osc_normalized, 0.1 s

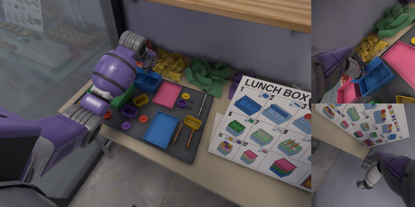R 261 -272 281, -79 -26 -55, 60 -48 -64, 46, tips 15 16 124, 21 78 125, 4 78 125, -12 79 122. L 603 281 101, 2 19 -98, -100 9 0, 0, tips 16 -40 124, 24 -53 125, 7 -52 125, -10 -43 56. Base. Head 24 54. Camera 136 30 566, 54 24 -81, 41 -91 0

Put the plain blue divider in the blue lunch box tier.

[0.000, 0.000, 0.000, 0.000, 0.000, 0.000, 0.04, 0.000, 0.000, 0.000, 0.000, 0.000, 0.000, 0.000, 0.000, 0.000, 0.000, 0.000, 0.000, 0.002, 0.017, -0.014, -0.004, 0.000, 0.023, 1.00, 0.000, 0.000, 0.000, 0.000, 0.000, 0.000, 0.000, 0.000, 0.000, 0.000, 0.000, 0.000, 0.000, 0.000, 0.000, 0.000, 0.000]
